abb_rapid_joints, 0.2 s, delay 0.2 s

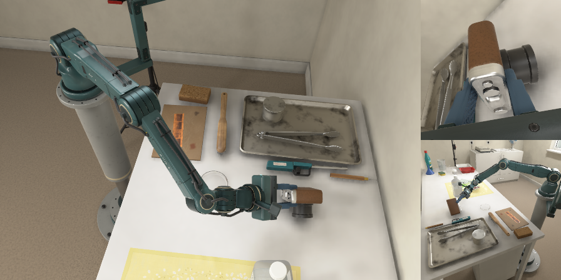R joints -4 79 54 -57 4 0, 652 281 82, 29 86 -43, 65 -51 -57, 36. Camera 879 -166 883, -50 38 -78, 60 80 0
MoveAbsJ [-4.1,79.1,54.0,-56.6,4.4,0.1], vmax, fine, tool0;
g_MoveTo 35.8;

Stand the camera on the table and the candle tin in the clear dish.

MoveAbsJ [-3.9,72.3,60.2,-56.5,5.8,1.2], vmax, fine, tool0;
g_MoveTo 0.0;
